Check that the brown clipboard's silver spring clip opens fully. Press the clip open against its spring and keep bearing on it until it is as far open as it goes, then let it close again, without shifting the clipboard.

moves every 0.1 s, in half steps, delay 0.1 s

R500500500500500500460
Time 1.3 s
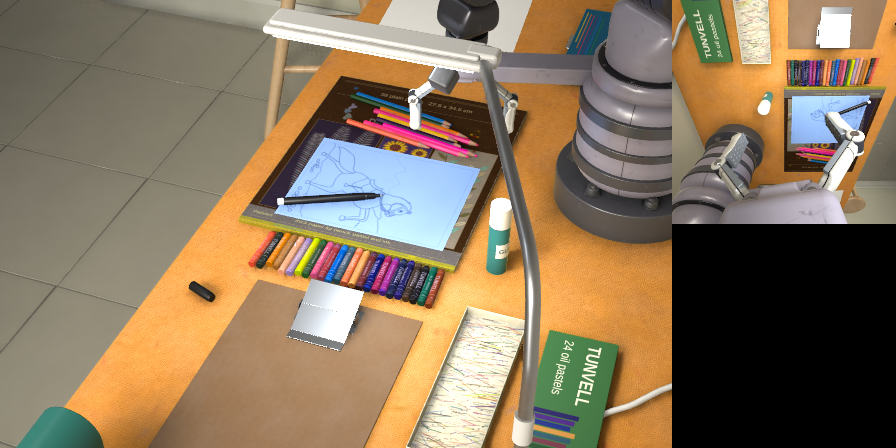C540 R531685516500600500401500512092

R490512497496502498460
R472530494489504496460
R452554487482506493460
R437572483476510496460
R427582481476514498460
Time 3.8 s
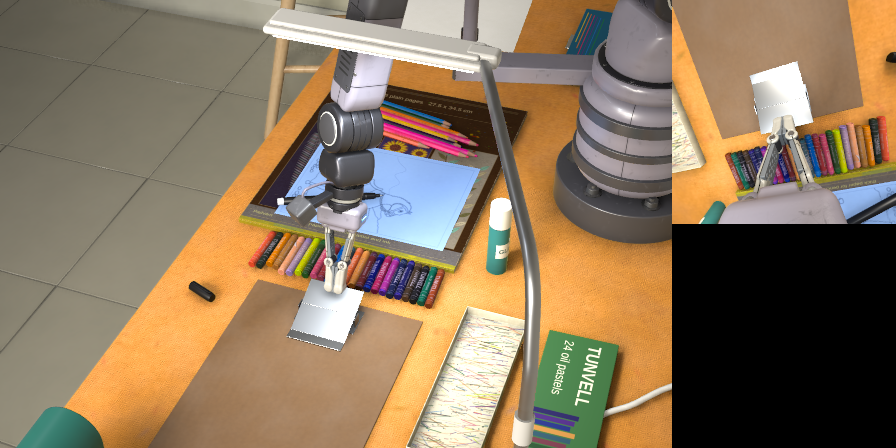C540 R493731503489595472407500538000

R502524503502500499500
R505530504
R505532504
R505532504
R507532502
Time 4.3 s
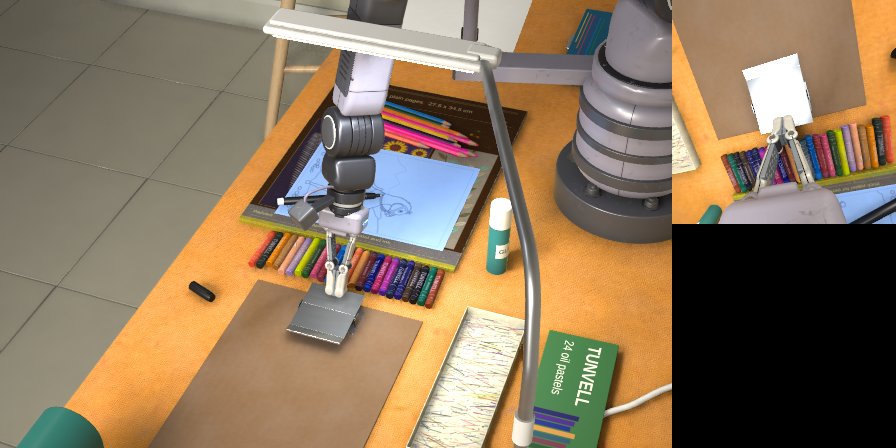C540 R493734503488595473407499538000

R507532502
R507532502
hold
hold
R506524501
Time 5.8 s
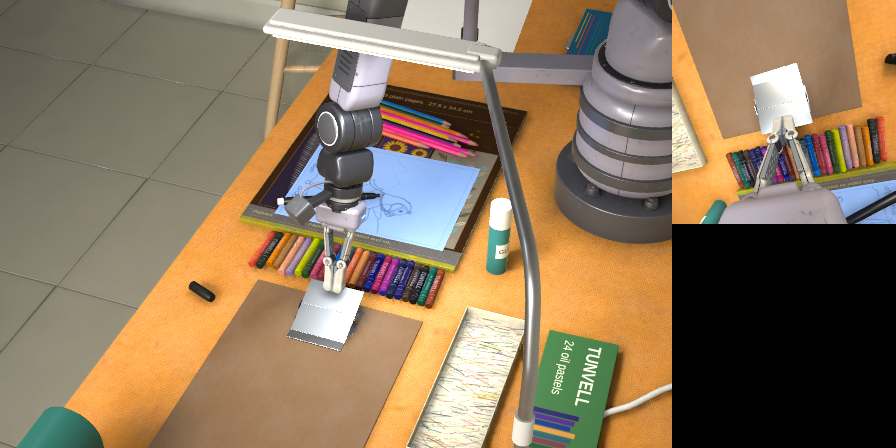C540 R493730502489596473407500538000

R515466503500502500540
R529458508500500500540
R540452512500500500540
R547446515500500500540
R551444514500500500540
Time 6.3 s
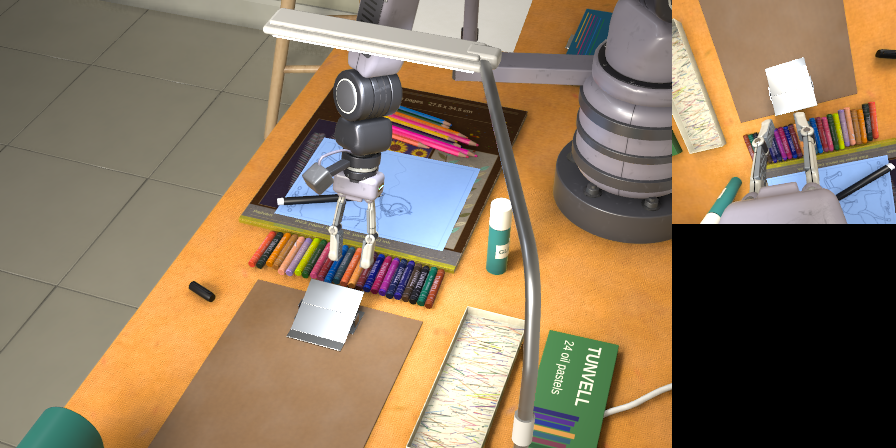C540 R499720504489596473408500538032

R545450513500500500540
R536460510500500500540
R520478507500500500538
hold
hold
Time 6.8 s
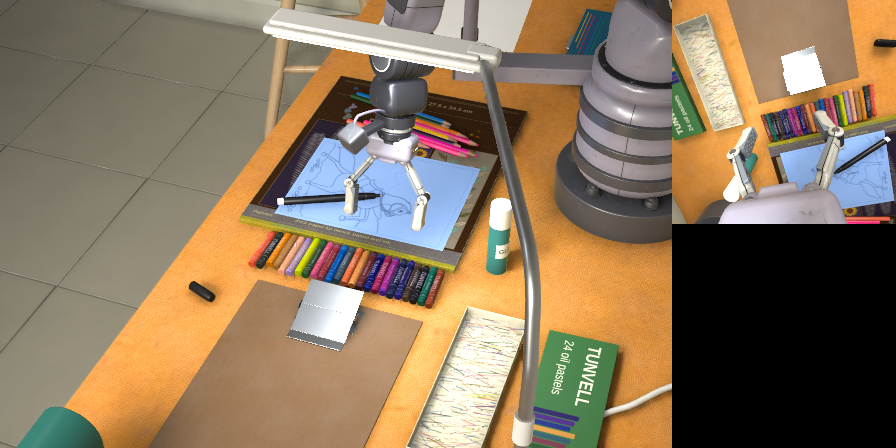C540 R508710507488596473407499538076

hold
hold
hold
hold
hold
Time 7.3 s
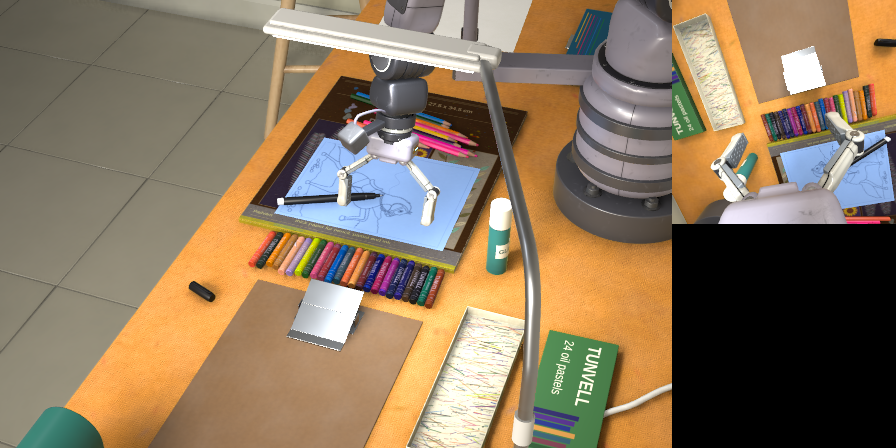C540 R508710507489596473407500538092

hold
hold
hold
hold
hold
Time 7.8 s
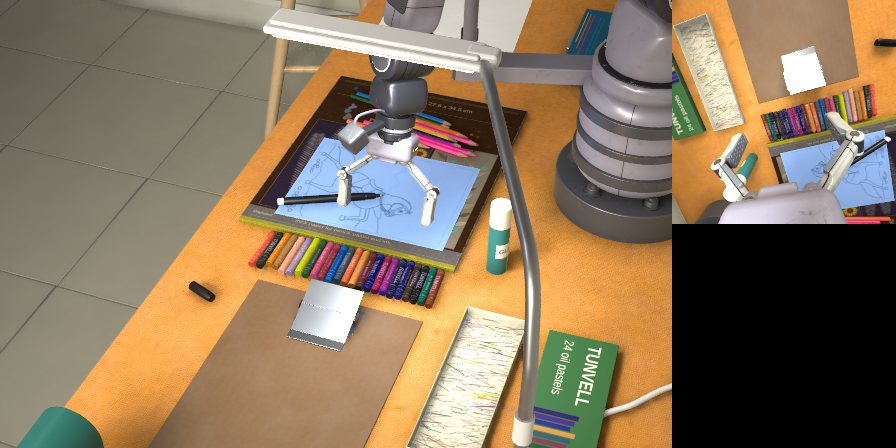C540 R508710507489596473407500538092

done
